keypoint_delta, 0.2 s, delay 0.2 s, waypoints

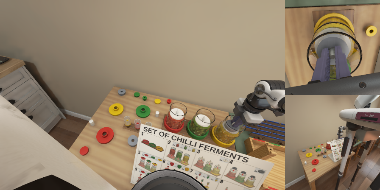R 438 518 307, 1 100 1, -12 1 -99, 11. Base. Camera 672, 0 73 69, 100 0 0

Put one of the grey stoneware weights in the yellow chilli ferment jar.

R500499498502500515498500485 B500500500
